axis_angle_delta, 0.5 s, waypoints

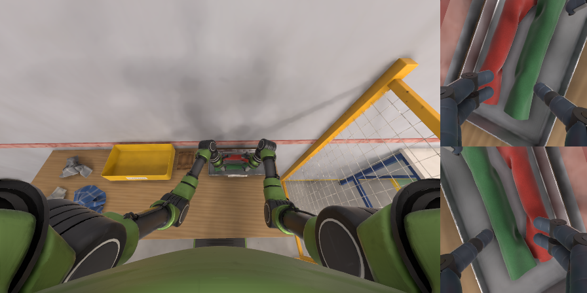R 529 -162 92, 35 33 -88, 93 -24 28, 50, tips 0 -34 145, 12 33 146, -12 33 147. L 529 -25 97, 36 -32 -88, -92 -27 -28, 50, tips 0 34 146, 12 -33 147, -12 -33 147. Base. Head 0 58. Camera 102 -1 978, 53 0 -85, 0 -100 0

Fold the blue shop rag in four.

right position: -1.0 -2.5 5.3; rotation: 0.38 0.01 -0.92 33.2; gripper: 5.0; thumb: 0.0 0.0 0.0; index: 0.0 0.0 0.0; middle: 0.0 0.0 -0.1
left position: -1.8 10.7 6.3; rotation: -0.34 0.02 0.94 35.5; gripper: 5.0; thumb: 0.0 -0.1 0.0; index: 0.0 0.0 0.0
base: 0.0 0.0 0.0
